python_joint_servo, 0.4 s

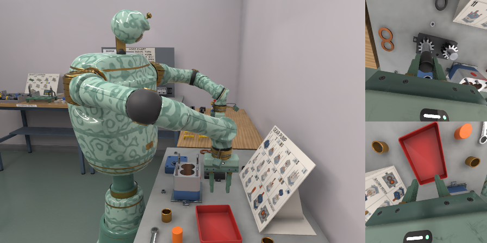R joints 92 24 -113 86 -111 79 -69, 483 -121 153, 0 0 -100, -95 -32 0, 42. L joints 69 73 -82 121 107 -98 95, 357 342 186, -1 0 -100, 30 -96 0, 30. Torso joints 467. Base. Camera 657 -895 621, -36 89 -28, 93 37 0
right.servo_j([1.604, 0.421, -1.967, 1.509, -1.945, 1.378, -1.202])
right.gripper.move(0.042)
left.servo_j([1.208, 1.277, -1.428, 2.103, 1.870, -1.709, 1.656])
left.gripper.move(0.030)
torso.move(0.467)
base.move(0.000, 0.000, 0.000)

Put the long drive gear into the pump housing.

right.servo_j([1.603, 0.423, -1.967, 1.510, -1.946, 1.376, -1.202])
left.servo_j([1.347, 1.273, -1.403, 2.294, 2.060, -1.889, 1.922])
left.gripper.move(0.000)
